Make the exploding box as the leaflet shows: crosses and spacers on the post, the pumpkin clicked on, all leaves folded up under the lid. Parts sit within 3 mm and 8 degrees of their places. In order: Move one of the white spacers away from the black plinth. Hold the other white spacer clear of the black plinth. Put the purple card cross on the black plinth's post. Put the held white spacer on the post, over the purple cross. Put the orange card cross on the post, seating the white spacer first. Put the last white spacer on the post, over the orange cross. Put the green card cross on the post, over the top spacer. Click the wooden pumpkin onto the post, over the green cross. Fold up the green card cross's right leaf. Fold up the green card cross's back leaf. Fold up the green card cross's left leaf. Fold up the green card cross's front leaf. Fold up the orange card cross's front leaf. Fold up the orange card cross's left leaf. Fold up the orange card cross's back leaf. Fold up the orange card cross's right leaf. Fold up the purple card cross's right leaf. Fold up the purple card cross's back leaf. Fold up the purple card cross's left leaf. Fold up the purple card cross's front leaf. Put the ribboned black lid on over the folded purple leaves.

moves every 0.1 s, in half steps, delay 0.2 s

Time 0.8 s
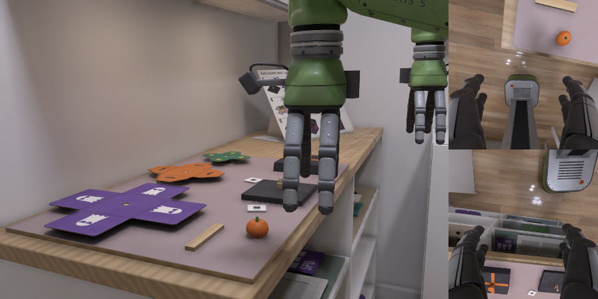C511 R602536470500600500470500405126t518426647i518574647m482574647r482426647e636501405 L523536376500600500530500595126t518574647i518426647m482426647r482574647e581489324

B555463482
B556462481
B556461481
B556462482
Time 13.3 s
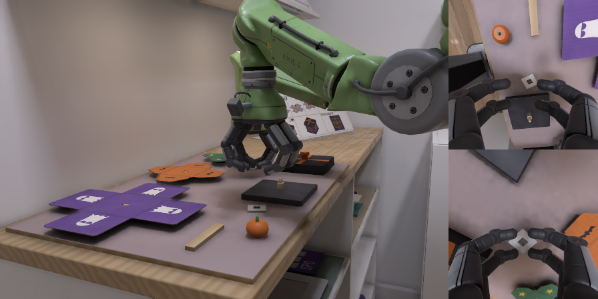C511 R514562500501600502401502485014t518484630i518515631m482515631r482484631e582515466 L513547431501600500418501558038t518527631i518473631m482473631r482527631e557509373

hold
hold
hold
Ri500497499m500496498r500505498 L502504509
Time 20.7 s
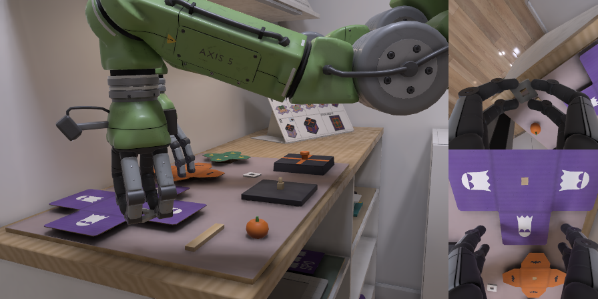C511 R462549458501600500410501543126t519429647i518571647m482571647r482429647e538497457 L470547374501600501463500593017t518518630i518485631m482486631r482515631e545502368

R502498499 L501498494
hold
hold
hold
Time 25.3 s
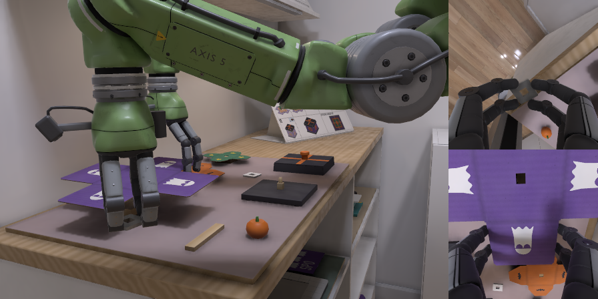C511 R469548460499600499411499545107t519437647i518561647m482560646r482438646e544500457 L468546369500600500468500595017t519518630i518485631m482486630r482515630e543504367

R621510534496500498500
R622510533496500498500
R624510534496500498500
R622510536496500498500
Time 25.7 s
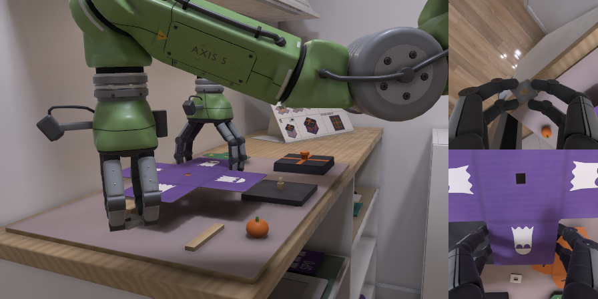C511 R493550467497600496411499545107t519437647i518561647m482560646r482438646e564512460 L469546369501600500468500595017t519518630i518485631m482486630r482515630e543504367

R621510534496500498500
R620510532496500498500
R606508528496500498500
R588506524496500498500
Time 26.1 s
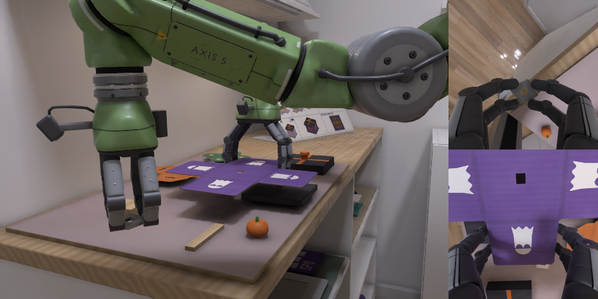C511 R518552474496600493411500545107t519437647i518561647m482560646r482438646e587516460 L469546369501600500468500595017t519518630i518485631m482486630r482515630e543504367

R563506517
R541506511
R522508506
R508512501
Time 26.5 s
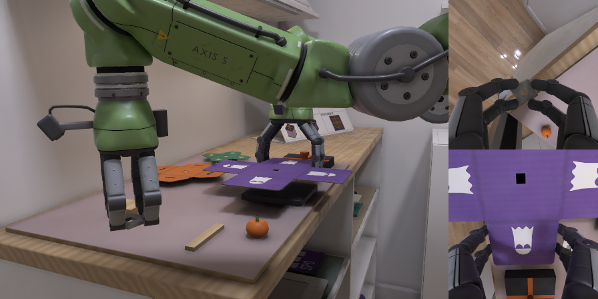C511 R535553478496600491411501545107t519437647i518561647m482560646r482438646e603517456 L469546369500600500468500595017t519518630i518485631m482486630r482515630e543504367

R503510500
R503506500
hold
R502502499
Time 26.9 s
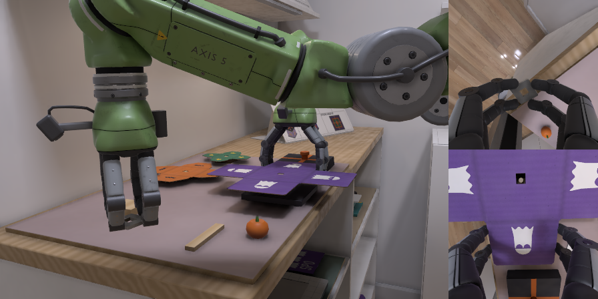C511 R536555479497600491411501545107t519437647i518561647m482560646r482438646e605518456 L469546369500600500468500595017t519518630i518485631m482486630r482515630e543504367

hold
hold
hold
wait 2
R502500499
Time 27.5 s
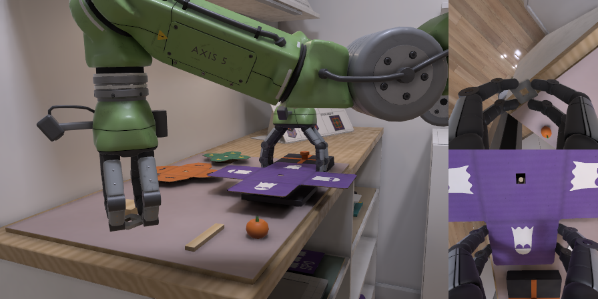C511 R536556478497600491411501545107t519437647i518561647m482560646r482438646e605518455 L469546369500600500468500595017t519518630i518485631m482486630r482515630e543504367

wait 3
R503500498502500503500
R503502498505500504500
R503502498507500502500e512504496
R502502499507500502500e512500496
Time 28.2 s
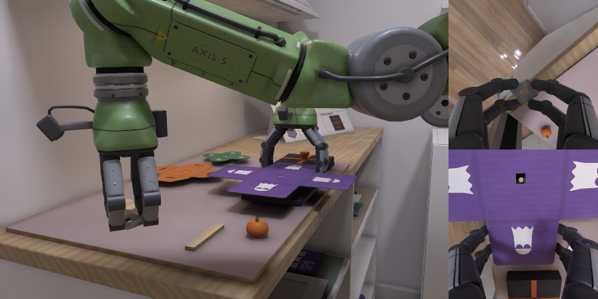C511 R536556478496600492411500545107t519437647i518561647m482560646r482438646e606519455 L469546369500600500468500595017t519518630i518485631m482486630r482515630e543504367

R502504499507500502500e512502496
R503506498505500504500
R502506499504500502500
R503504500
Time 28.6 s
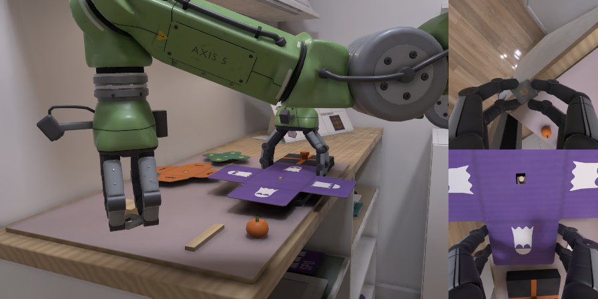C511 R536557478494600497411496545107t519437647i518561647m482560646r482438646e608519454 L469546369500600500468500595017t519518630i518485631m482486630r482515630e543504367

R501502502
R501502504
R501500504
hold
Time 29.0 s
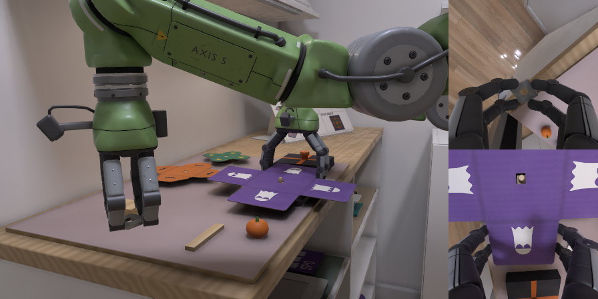C511 R536558478494600499411495545107t519437647i518561647m482560646r482438646e608520454 L469546369500600500468500595017t519518630i518485631m482486630r482515630e543504367

R501502502494500499500
R503506500490500497500
R502508499490500497500
R502508499492500499500
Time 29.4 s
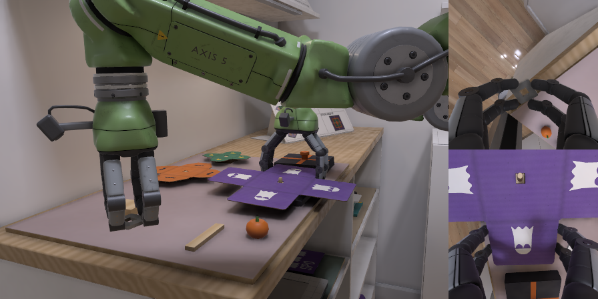C511 R536559479495600496411497545107t519437647i518561647m482560646r482438646e608520454 L469546369500600500468500595017t519518630i518485631m482486630r482515630e543504367

R502508499494500499500
R503508500
R503508500
R502508499
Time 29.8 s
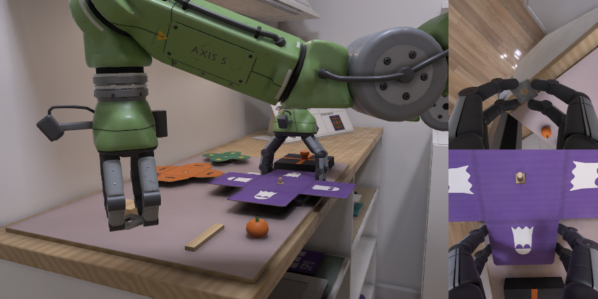C511 R536561478496600491411501545107t519437647i518561647m482560646r482438646e606520455 L469546369500600500468500595017t519518630i518485631m482486630r482515630e543504367

R502504499 Li500506496r500494497
hold
hold
hold
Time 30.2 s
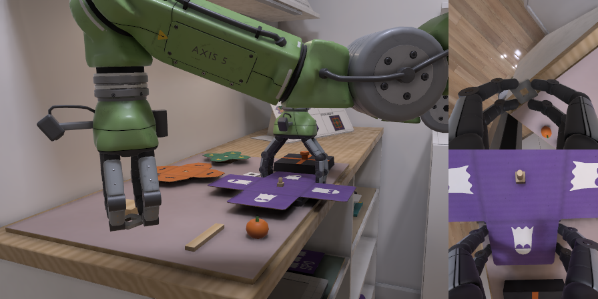C511 R536562479496600491411500545107t519437647i518561647m482561646r482438646e606521455 L469546369500600500468500595017t519518630i518485630m482486630r482515630e543504367

Le497510500
Ri500497500
Rt500501500i500499500m500498500r500503500 L510500510
Rt500499500i500501500m500501500r500499500 L518500524500498500500
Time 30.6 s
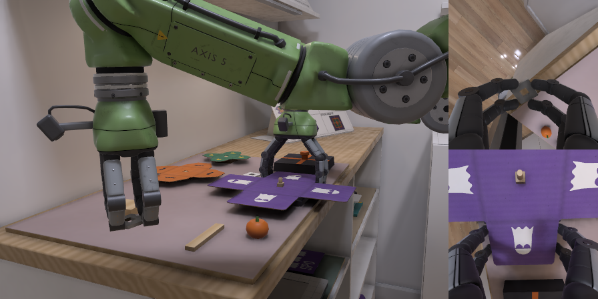C511 R536562479496600491411500545107t519437647i518561647m482560646r482438646e606522455 L469547369500600500468500595017t519519630i518485630m482486630r482515631e543505367

R503490500 L535504549500496500500
R503476500t500498500i500502500m500502500r500498500 L548504574500494500500
R503458500t500498500i500502500m500502500r500498500e496464501 L562506596500494500500e540526510
R501444504500498500500t500496500i500504500m500504500r500496500 L572508609502492499500
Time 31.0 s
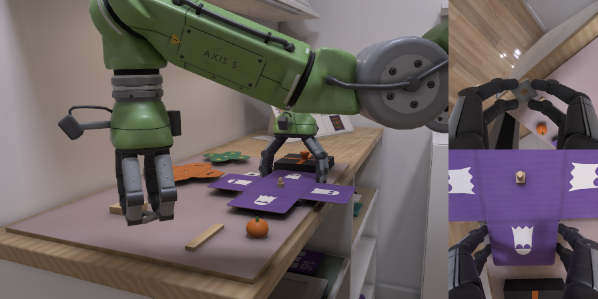C511 R536560479496600491411500545110t519436647i518562647m482562646r482437646e606521455 L474547376500600500466500594017t519519630i518485630m482486630r482515631e546506368

R491448534502482499500t500495500i500506500m500508500r500493500e492474503 L577508615503492500500e538514504
R481466577504462499500i500505500m500506500r500495500e476490511 L578510617502492499500e530506503
R479478611506444498500i500503500 L576510618503492498500
R490488626508432497500 L575510619503492498500
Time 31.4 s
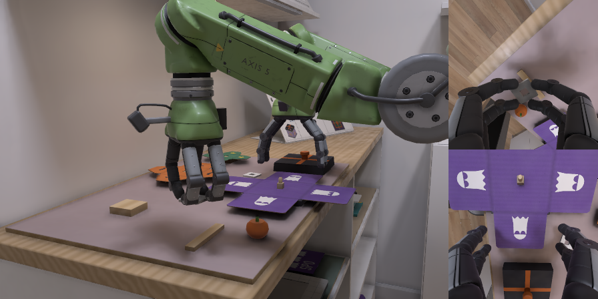C511 R535551483496600492407499537121t519431647i518568647m482568646r482431646e604514456 L488549399499600499461500592017t519519630i518485630m482486630r482515631e554510370

R515490616509430498500 L575508619503492498500
R541488597511436502500 L578508619503492500500
R549488568510450503500 L579508618503492500500
R540490543508464501500e508500504 L580506615504490499500
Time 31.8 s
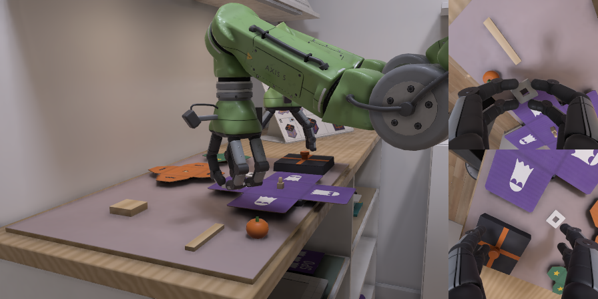C511 R535548508501600496400500490124t519430647i518570646m482570646r482430646e593507464 L504551424500600500455500590017t519519630i518485630m482486630r482515631e556513372

R522496523504480499500 L574506607503492498500
L563506597503494498500
L547504575503494498500
R500500497 L531504552
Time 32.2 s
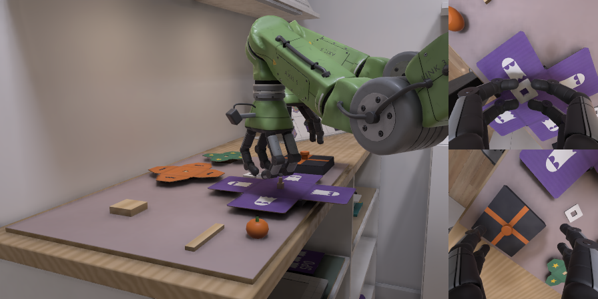C511 R542547517500600499405500468124t519430647i518570646m482570646r482430646e595506466 L520553448499600500450500587017t519519630i518485630m482486630r482515631e553517382

L518504527
L509506508t500497499i501505498m501504499r501493497
L502508499
L500506497
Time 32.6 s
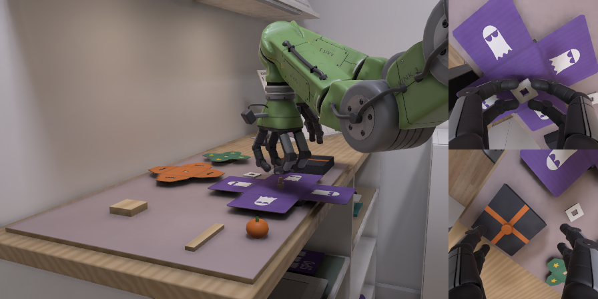C511 R542547517500600500405500468124t519430647i518570646m482570646r482430646e595506466 L526554458500600500448500586017t519519630i518485630m482486630r482515631e553518390

R500498497 L499504498
hold
hold
hold
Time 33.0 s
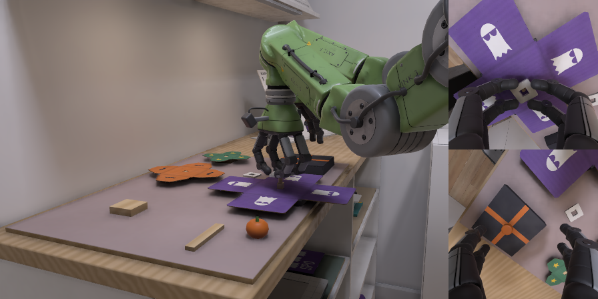C511 R542547517500600500405500468124t519430647i518570646m482570646r482430646e595506466 L526556458500600501449499586017t519518631i518485631m482486631r482515631e553519390

hold
hold
hold
R500498497 L500500497
L501500494
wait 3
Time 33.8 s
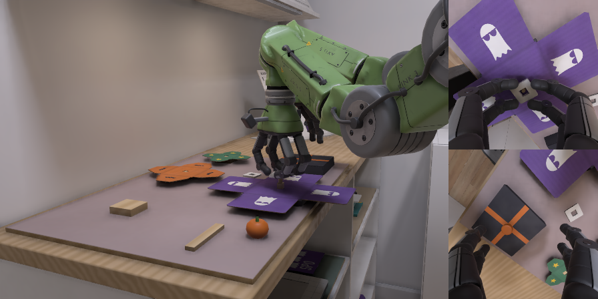C511 R542547517500600500405500468124t519430647i518570646m482570646r482430646e595506466 L526556457500600501449499586017t519518631i518485631m482486631r482515631e553519390

L500502497
L500504497500500497500
L500506497501502494500
L500508497502502493500e495500496
